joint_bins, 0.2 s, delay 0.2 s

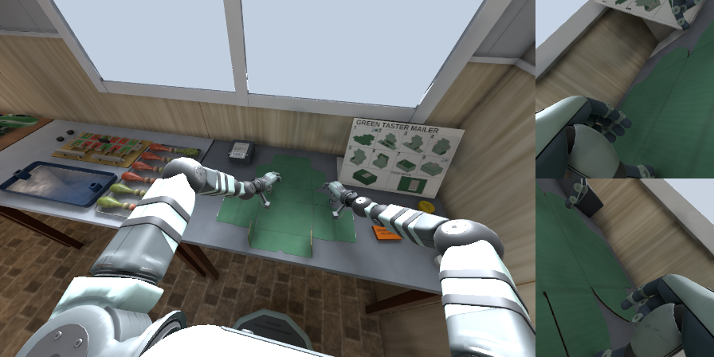R joints 84 26 39 64 -20 7 -69, 666 -140 27, 35 21 -91, 77 48 41, 35, tips 8 6 104, 12 70 105, 5 37 62, -8 34 56. L joints 91 11 17 68 -25 23 -46, 660 93 28, 37 -20 -90, -80 42 -43, 47, tips 12 -10 104, 18 -70 106, 4 -70 105, -10 -70 102. Torso joints 767. Base. Camera 130 15 697, 64 14 -76, 21 -98 0

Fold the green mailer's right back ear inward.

130 130 130 131 130 128 126 65 129 128 128 128 128 128 128 128 128 128 128 128 128 128 128 128 128 128 128 157 128 129 128 128 128 128 128 128 128 128 128 128 128 128 128 128
